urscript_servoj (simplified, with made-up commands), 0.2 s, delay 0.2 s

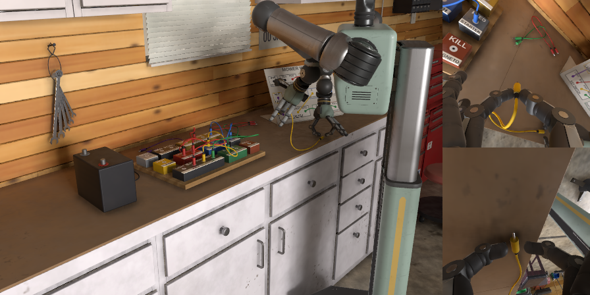R joints 46 111 -95 127 -41 8 -60, 174 -423 12, -4 37 -93, -93 32 16, 20, tips 0 -20 129, 23 102 129, 0 18 130, -23 102 130. L joints 115 -20 -104 121 -64 -34 -40, 341 -223 186, 50 -46 -73, -17 -88 44, 5, tips 0 13 144, 23 -77 145, 0 -10 146, -23 -78 145. Torso joints 834. Base. Camera 120 1580 658, 25 -91 -33, -97 -25 -2
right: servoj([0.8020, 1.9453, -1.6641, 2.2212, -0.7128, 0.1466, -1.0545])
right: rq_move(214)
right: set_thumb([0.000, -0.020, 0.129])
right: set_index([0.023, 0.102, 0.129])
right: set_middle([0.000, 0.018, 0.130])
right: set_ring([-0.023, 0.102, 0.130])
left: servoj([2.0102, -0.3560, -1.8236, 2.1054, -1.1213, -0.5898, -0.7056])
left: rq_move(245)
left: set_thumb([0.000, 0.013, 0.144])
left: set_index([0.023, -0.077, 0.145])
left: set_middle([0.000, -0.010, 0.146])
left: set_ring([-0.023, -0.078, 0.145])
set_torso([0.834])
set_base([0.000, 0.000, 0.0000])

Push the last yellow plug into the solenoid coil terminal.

right: servoj([0.7927, 1.9204, -1.6884, 2.2046, -0.6816, 0.1284, -1.0607])
right: rq_move(237)
right: set_thumb([0.000, -0.014, 0.126])
right: set_index([0.023, 0.098, 0.133])
right: set_middle([0.000, 0.009, 0.126])
right: set_ring([-0.023, 0.099, 0.133])
left: servoj([2.0106, -0.3570, -1.8231, 2.1049, -1.1221, -0.5894, -0.7049])
left: rq_move(255)
left: set_thumb([0.000, -0.010, 0.132])
left: set_middle([0.000, 0.023, 0.125])
left: set_ring([-0.023, -0.078, 0.146])
set_base([0.000, 0.000, -0.0001])
